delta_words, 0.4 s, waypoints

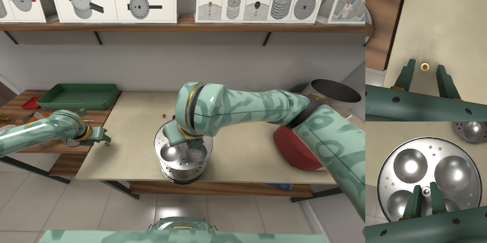R 2 328 210, -15 93 34, 92 0 40, 16. L -374 495 303, -1 95 31, 100 0 5, 39. Base. Camera 541, 0 77 64, 100 0 0

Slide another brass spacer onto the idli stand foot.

R down 10 near 1 close 16 L down 28 near 1 tipaway 0 B500500500
